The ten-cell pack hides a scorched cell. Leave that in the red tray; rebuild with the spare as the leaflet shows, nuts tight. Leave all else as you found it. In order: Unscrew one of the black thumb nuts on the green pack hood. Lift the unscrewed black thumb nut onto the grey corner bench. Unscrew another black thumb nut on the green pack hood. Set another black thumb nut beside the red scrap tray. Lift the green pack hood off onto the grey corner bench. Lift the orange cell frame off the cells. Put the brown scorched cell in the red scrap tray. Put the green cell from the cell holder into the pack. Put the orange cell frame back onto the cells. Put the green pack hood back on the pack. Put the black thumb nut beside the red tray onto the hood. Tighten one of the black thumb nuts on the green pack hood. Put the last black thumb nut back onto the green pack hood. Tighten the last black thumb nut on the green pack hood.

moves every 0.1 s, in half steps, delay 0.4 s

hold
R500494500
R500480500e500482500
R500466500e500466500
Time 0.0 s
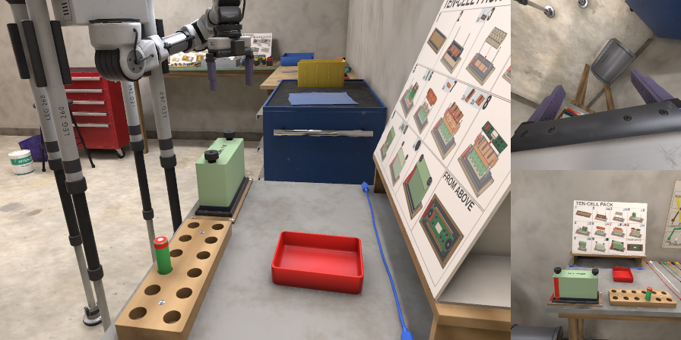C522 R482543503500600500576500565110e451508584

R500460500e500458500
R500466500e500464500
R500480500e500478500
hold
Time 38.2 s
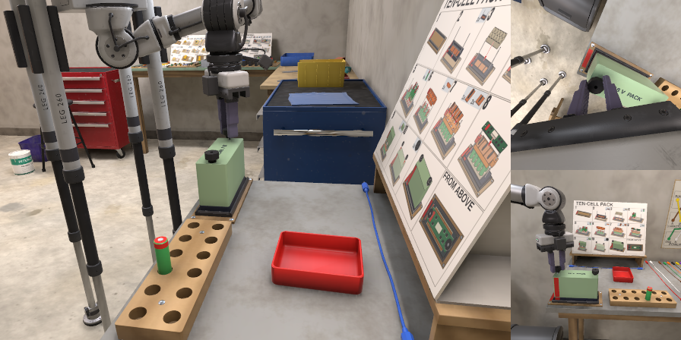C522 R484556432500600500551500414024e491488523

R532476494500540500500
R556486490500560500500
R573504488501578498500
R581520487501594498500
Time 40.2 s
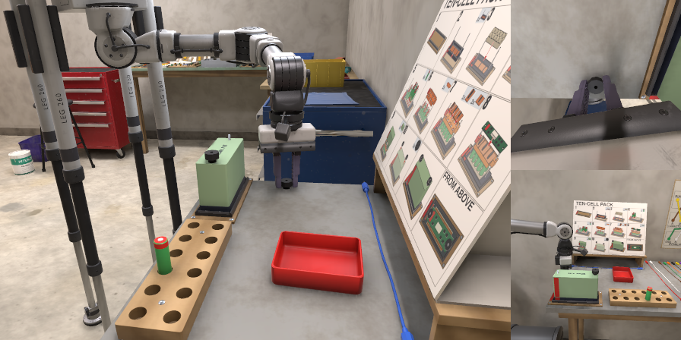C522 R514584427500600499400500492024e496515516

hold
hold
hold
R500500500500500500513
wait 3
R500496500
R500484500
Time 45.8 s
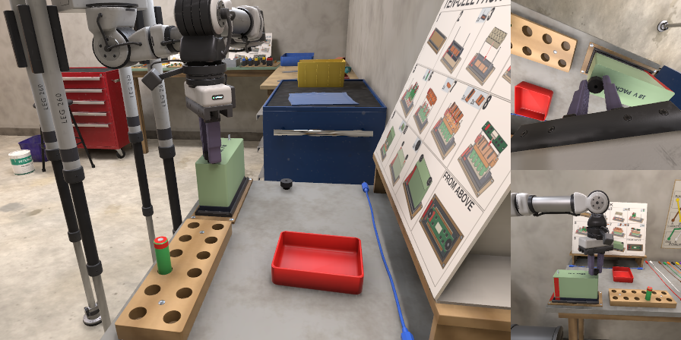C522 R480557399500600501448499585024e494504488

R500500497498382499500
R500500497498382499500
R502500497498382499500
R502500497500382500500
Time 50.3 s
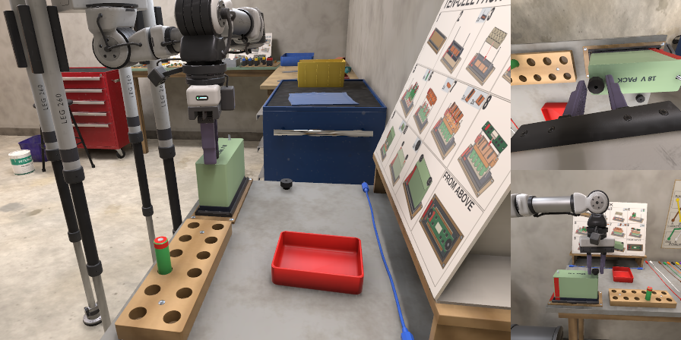C522 R479557399500600500510500600033e494505488

R500500500501612498500
R500500500500576500500
R500500500500530500500
hold
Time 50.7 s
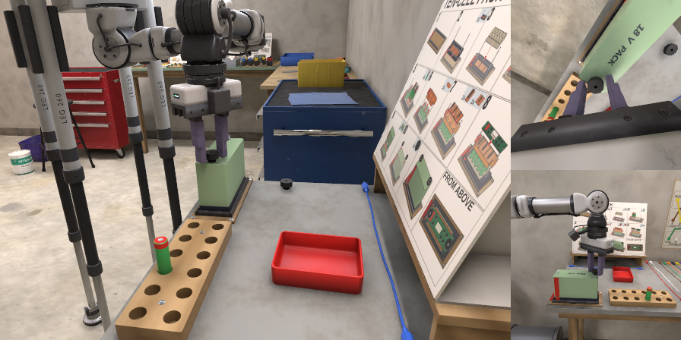C522 R479557399500600500582500557033e494506488

hold
R500500500500500500488
hold
hold
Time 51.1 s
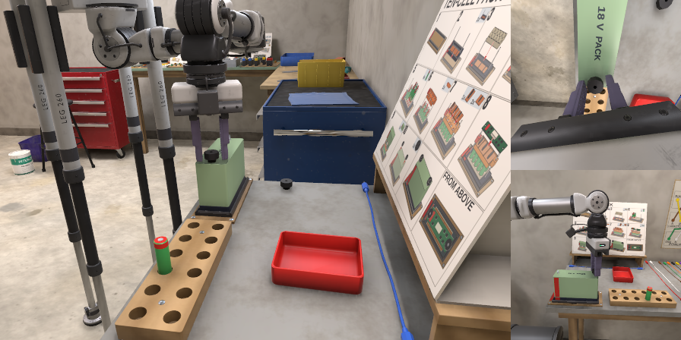C522 R480557399500600500599500515033e494507488

hold
hold
hold
R500500500500482500500
R500500500500438500500
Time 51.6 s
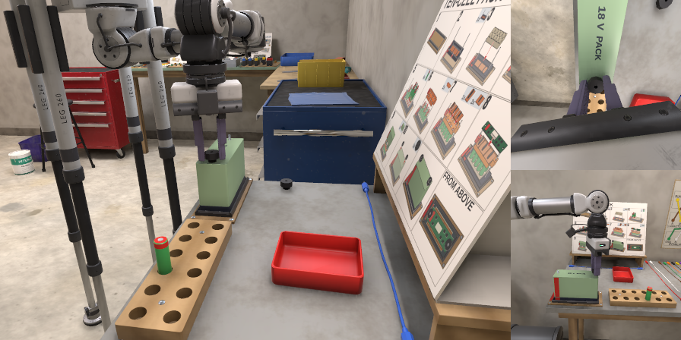C522 R480557399500600500599500515024e494507488

R500500500500400500500e500500500
R500500500500386500500
R500500500500384500500
R500500500500384500500
R500500500500384500500
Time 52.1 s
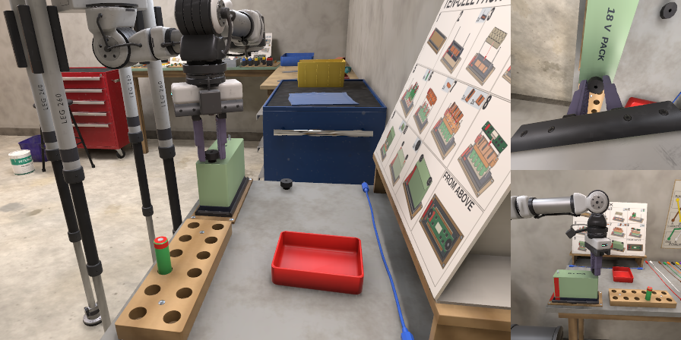C522 R480557399500600500594500535024e494507488

R500500500500384500500
R500500500500384500500
R500500500500384500500e500496503
R500500500498384499500
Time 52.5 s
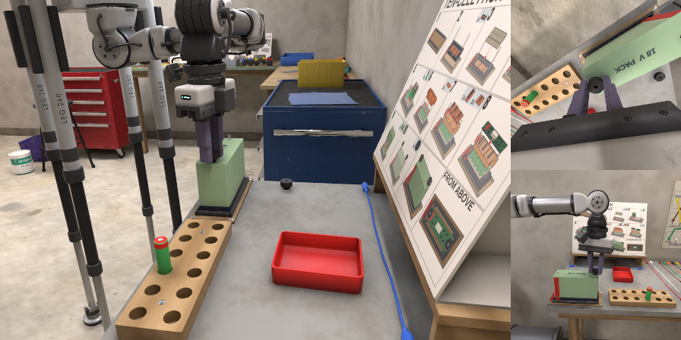C522 R480557399500600500534500594024e494505488

R500500500498384499500
R500500500500384500500
R500500500500384500500
R500500500500384500500
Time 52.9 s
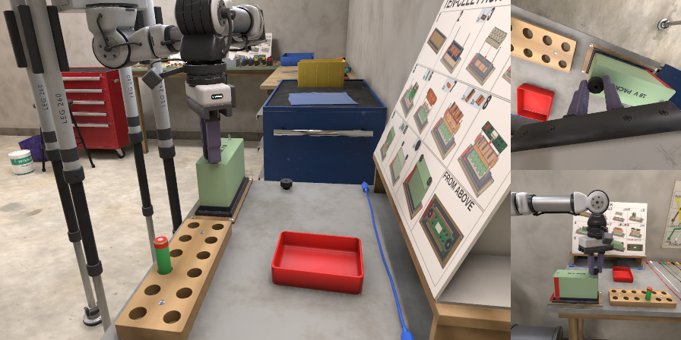C522 R480557399500600500450500587024e494504488

R500500500500384500500
R500500500500384500500
R500500500500384500500
R500500500500384500500e499492502
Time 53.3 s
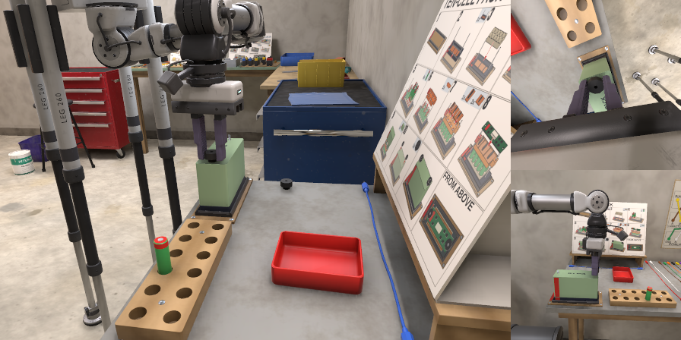C522 R479557399500600500402500518024e493501489

R500500500500384500500
R500500500500384500500
R500500500500384500500
R500500500500386500500
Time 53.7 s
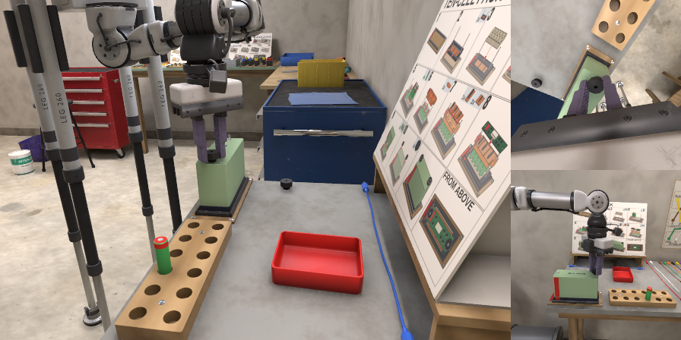C522 R479557399500600500423500436024e493498489

R500500500500386500500
R500498500500384500500
R500498500500384500500
R500498500500402500500
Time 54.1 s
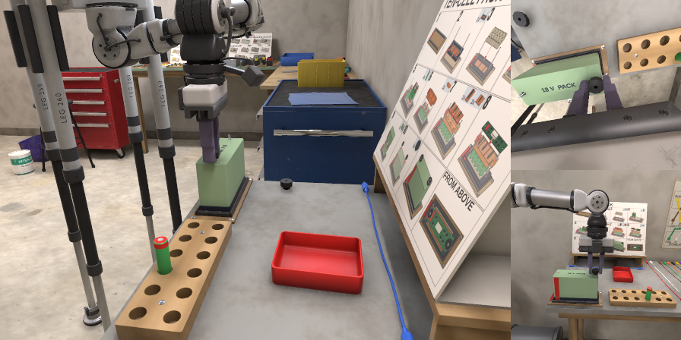C522 R479557399500600500499500400024e492495489

R500498500500446500500
hold
hold
R500498500500500500510
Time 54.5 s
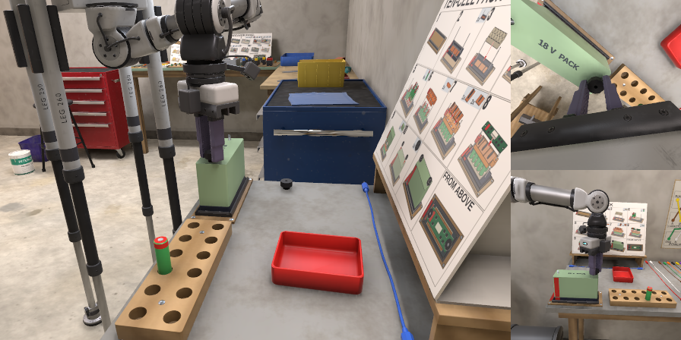C522 R479557399500600500575500434024e491490489

R500498500500500500509
hold
hold
R500500500500504500500
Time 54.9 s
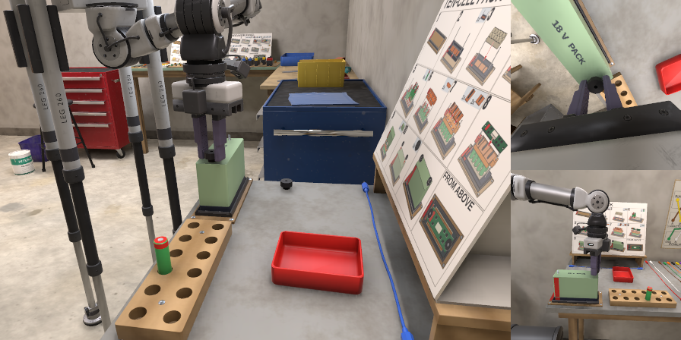C522 R479557399500600500589500454024e490488489

R500502500500538500500
R500502500500584500500e508526503
R500500500500610500500
R500500500500616500500
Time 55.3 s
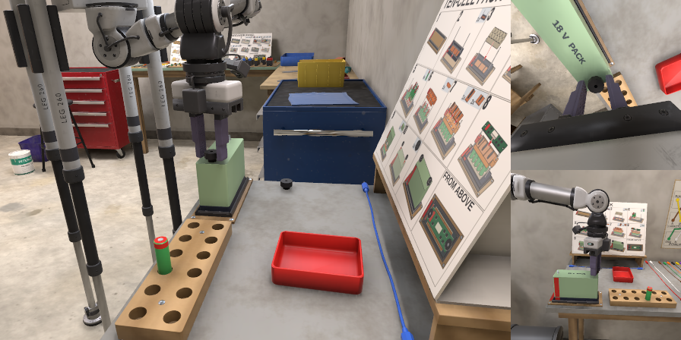C522 R479557399500600500589500454033e490488489

R500500500500616500500
R500500500500616500500
R502500501501616498500
R500500500498614499500
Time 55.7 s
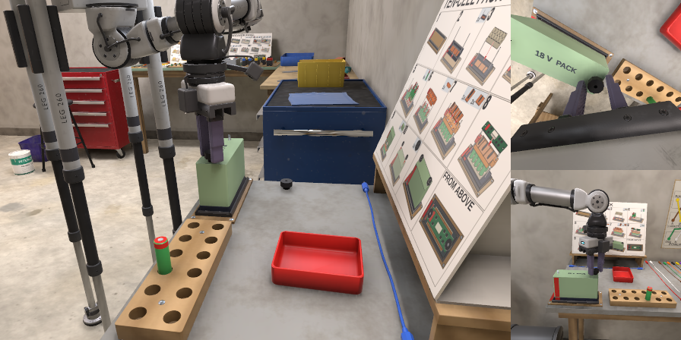C522 R480557399500600500544500410033e491492489

R500500500500614500500
R500502500500616500500
R498500499500616500500
R500500500500616500500
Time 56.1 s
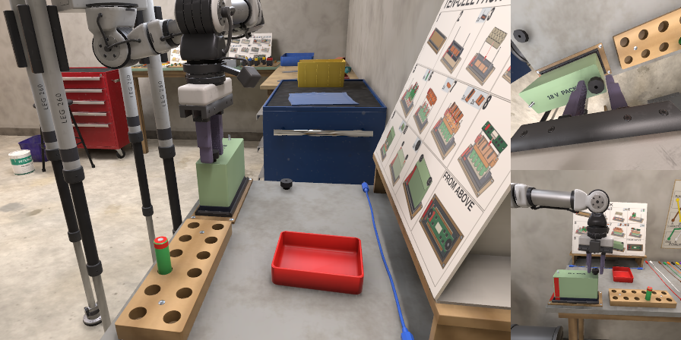C522 R480557399500600500460500408033e492496489

R500500500500616500500
R500500500500616500500
R500500500500616500500e503520500
R500500500500616500500
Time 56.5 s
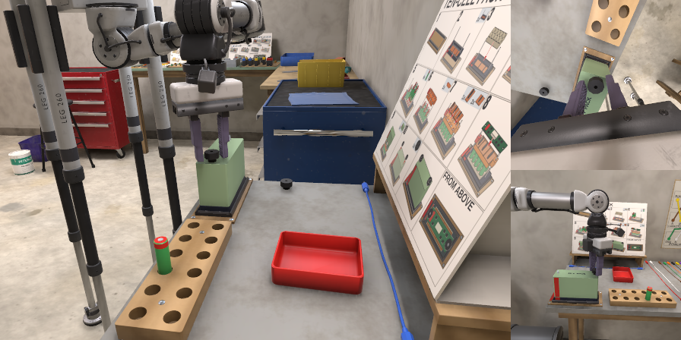C522 R479557399500600500404500471033e493499489

R500502500501616498500
R500500500501616498500
R500500500500616500500
R500500500500614500500
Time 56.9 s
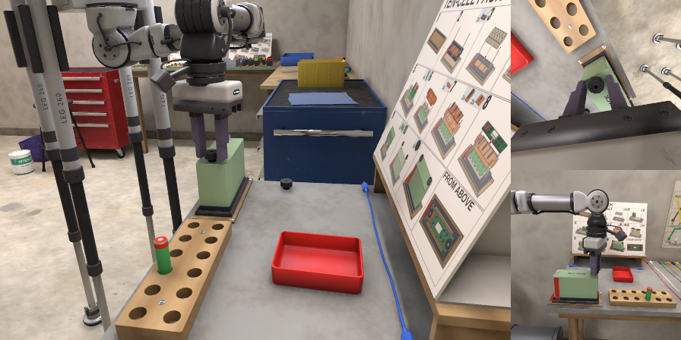C522 R479557399500600500416500555033e493502489

R500500500500614500500
R500500500500616500500
R500500500500616500500
R500500500501616498500
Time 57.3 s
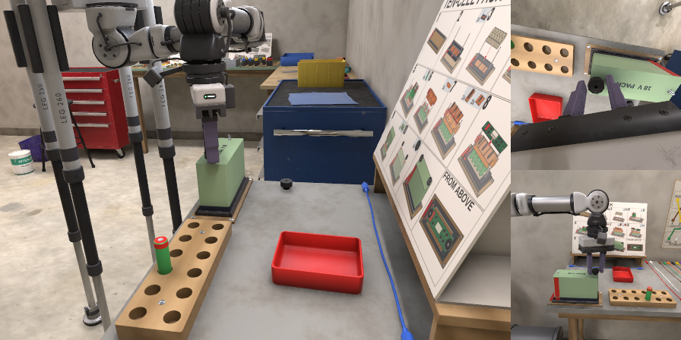C522 R480557399500600500488500599033e494504489

R500500500501616498500
R500500500500612500500e501516498
R500500500500576500500
R500500500500532500500
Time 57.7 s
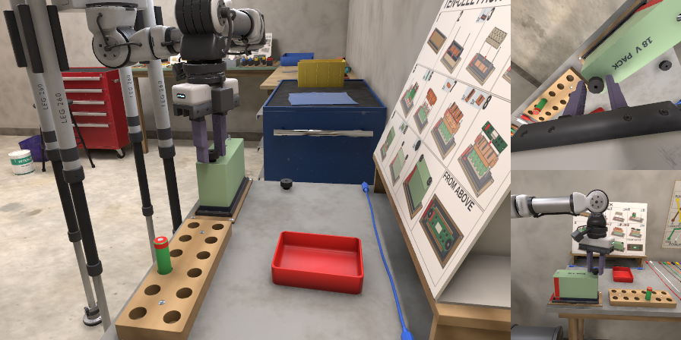C522 R480557399500600500568500574033e494506489

hold
R500500500
R500500500500498500488
hold
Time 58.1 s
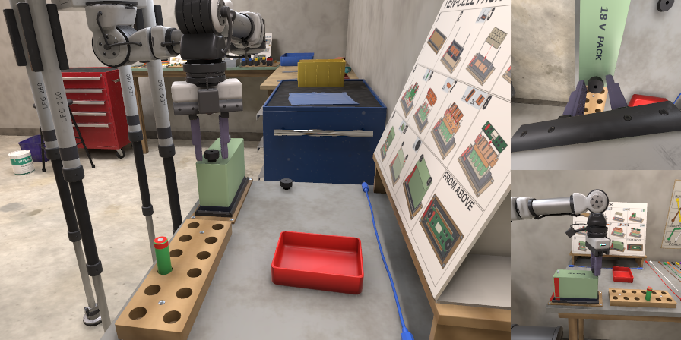C522 R480557399500600500599500516033e494508488

hold
hold
R500500500500498500500
R500500500500462500500
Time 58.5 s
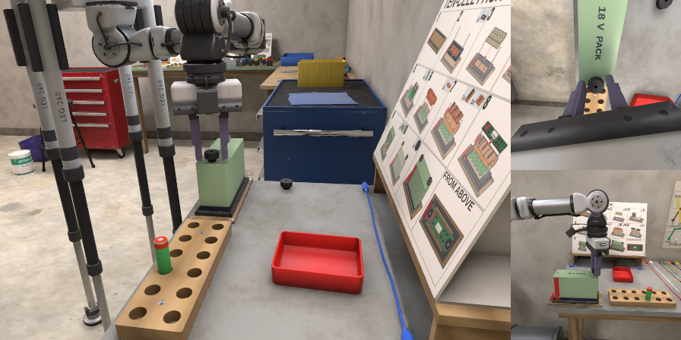C522 R479557399500600500599500515033e494508488

R500500500500414500500
R500500500500390500500
R500500500500386500500
R500500500500384500500
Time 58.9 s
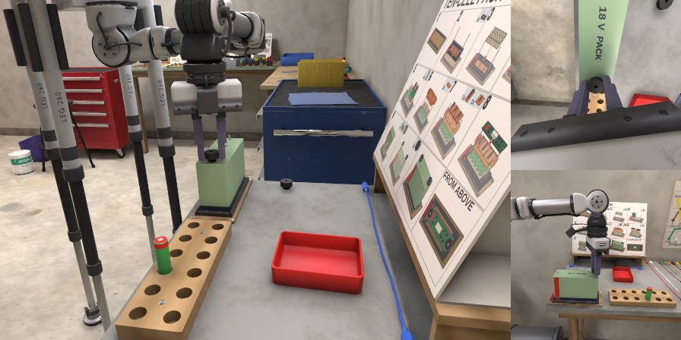C522 R479557399500600500598500519024e494508488

R500500500500384500500
R500500500500384500500
R500500500500384500500
R500500500500384500500
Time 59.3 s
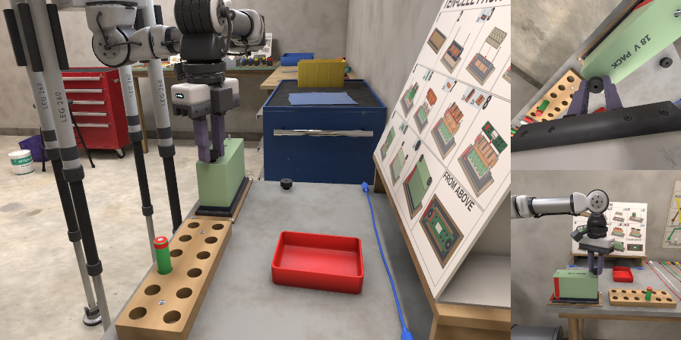C522 R480557399500600500554500584024e494506488

R500500500500384500500
R500500500500384500500
R500500500500384500500
R500500500498384499500
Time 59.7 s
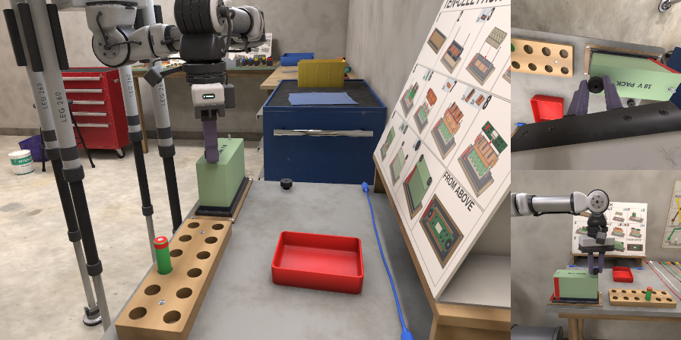C522 R480557399500600500470500595024e494504488

R500502500498384499500
R500502500500384500500
R500502500500384500500e499496502
R500502500498384499500
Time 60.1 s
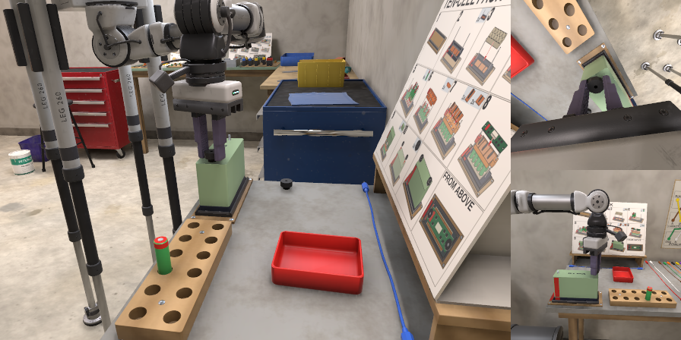C522 R479557399500600501408500539024e493502488

R500502500500384500500
R500502500500384500500
R500502500500384500500
R500502500500384500500
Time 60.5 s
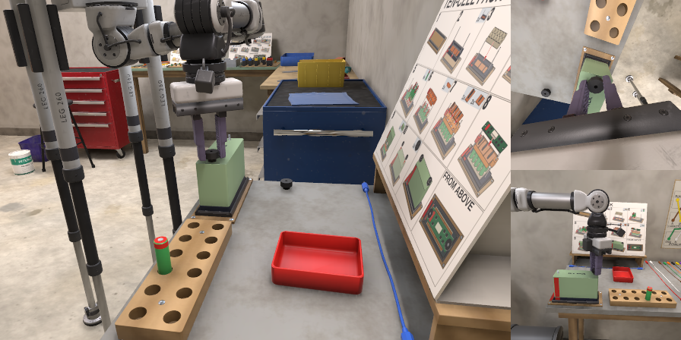C522 R479557399500600500411500454024e493499489

R500502500500384500500
R500502500500384500500
R500502500500384500500
R500502500500384500500
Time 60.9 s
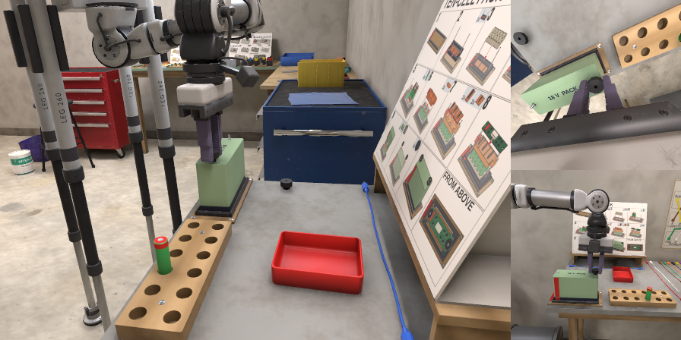C522 R479557399500600500478500403024e492496489

R500502500498388499500e496484502
R500502500500424500500
R500502500500470500500
R500502500500494500500
